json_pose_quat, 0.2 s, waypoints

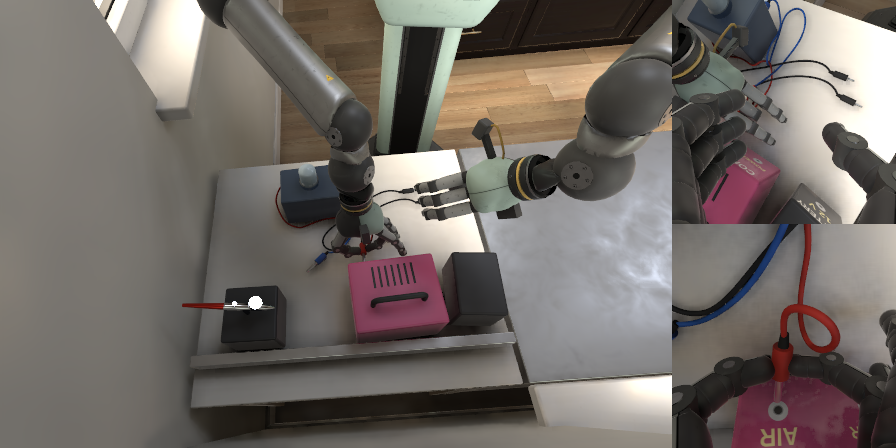R 642 -97 788, 20 13 -97, -37 93 5, 8, tips 0 -16 129, 23 78 145, 0 10 130, -23 78 145. L 587 30 955, -29 -57 -77, -63 72 -29, 60, tips 0 40 145, 23 -38 146, 0 -38 147, -23 -38 147. Base. Camera 940 -75 1470, -46 -12 -88, -15 99 -6
{"right": {"position": [0.642, -0.097, 0.788], "rotation": [0.110, -0.184, 0.976, 0.045], "gripper": 0.008, "thumb": [0.000, -0.016, 0.129], "index": [0.023, 0.078, 0.145], "middle": [0.000, 0.010, 0.130], "ring": [-0.023, 0.078, 0.145]}, "left": {"position": [0.587, 0.030, 0.955], "rotation": [0.242, 0.287, -0.895, 0.241], "gripper": 0.060, "thumb": [0.000, 0.040, 0.145], "index": [0.023, -0.038, 0.146], "middle": [0.000, -0.038, 0.147], "ring": [-0.023, -0.038, 0.147]}, "base": [0.000, 0.000, 0.000]}

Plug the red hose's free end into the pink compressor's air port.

{"right": {"position": [0.644, -0.097, 0.791], "rotation": [0.074, -0.196, 0.977, 0.043], "gripper": 0.000, "thumb": [0.000, -0.006, 0.123], "index": [0.023, 0.079, 0.145], "middle": [0.000, -0.006, 0.121]}, "left": {"rotation": [0.245, 0.284, -0.896, 0.237], "thumb": [0.000, 0.041, 0.145], "index": [0.023, -0.037, 0.146]}, "base": [0.000, 0.000, -0.001]}
